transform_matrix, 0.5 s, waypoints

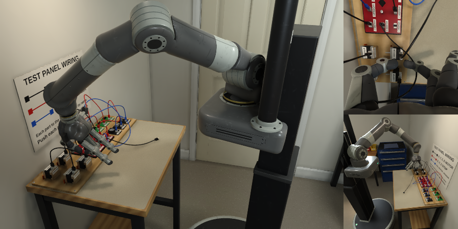R 566 301 90, 6 -22 -97, -97 -22 -1, 11, tips 0 -18 157, 30 122 160, 0 16 160, -30 124 157. Base. Camera -155 898 694, 43 -78 -45, -88 -48 -1
matrix: 0.216 -0.974 0.063 0.566 -0.949 -0.225 -0.220 0.301 0.228 -0.012 -0.974 0.090; gripper: 0.011; thumb: 0.000 -0.018 0.157; index: 0.030 0.122 0.160; middle: 0.000 0.016 0.160; ring: -0.030 0.124 0.157
base: 0.000 0.000 0.000

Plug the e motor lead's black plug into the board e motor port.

matrix: 0.119 -0.993 0.013 0.519 -0.952 -0.118 -0.281 0.259 0.281 0.021 -0.960 0.155; gripper: 0.012; thumb: 0.000 -0.019 0.157; index: 0.030 0.126 0.156; middle: 0.000 0.017 0.160; ring: -0.030 0.125 0.157
